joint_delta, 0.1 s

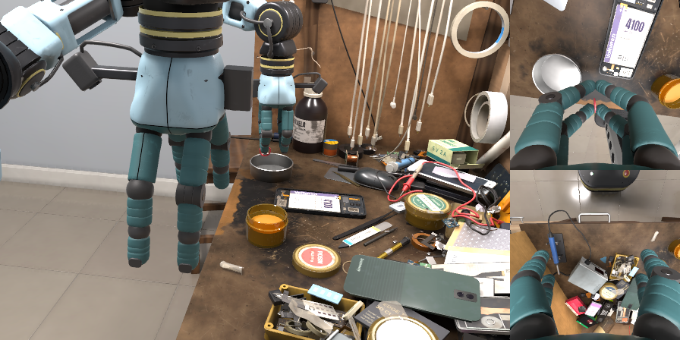R joints 130 29 -107 92 -56 94 149, 449 -100 218, 0 0 -100, 0 100 0, 112, tips 19 -66 131, 19 66 131, -19 66 131, -19 -66 131. L joints -41 122 36 92 -64 78 -59, 492 368 93, 2 -5 -100, 19 -98 5, 0, tips 19 7 131, 19 -7 130, -19 -7 131, -19 9 130. Torso joints 521. Camera 543 -437 417, -9 90 -43, 99 12 4

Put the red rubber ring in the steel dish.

Ri500500500m500500500 L498455493462455538343501t500500500i500502500m500502499r500498500
